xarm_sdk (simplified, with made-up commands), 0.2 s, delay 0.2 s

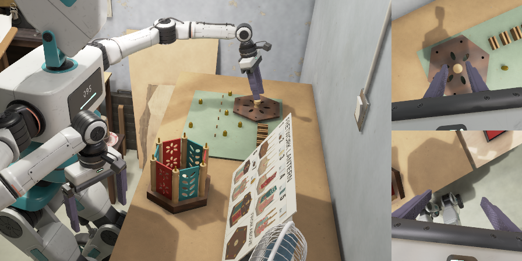R 319 -299 148, 0 0 -100, -50 -87 0, 128. L 598 557 85, 34 -5 -94, -14 -99 0, 46. Base. Camera 735 -1008 948, -20 80 -56, 96 27 4
right.set_servo_cartesian([318.5, -299.0, 147.5, -179.9, -0.1, -29.9])
right.set_gripper_position(850)
left.set_servo_cartesian([598.1, 557.2, 84.9, 179.7, -20.0, -7.8])
left.set_gripper_position(307)
base.move(0.0, 0.0, 0.0)

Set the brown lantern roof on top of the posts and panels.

left.set_servo_cartesian([598.0, 556.4, 74.9, 179.8, -20.0, -7.8])
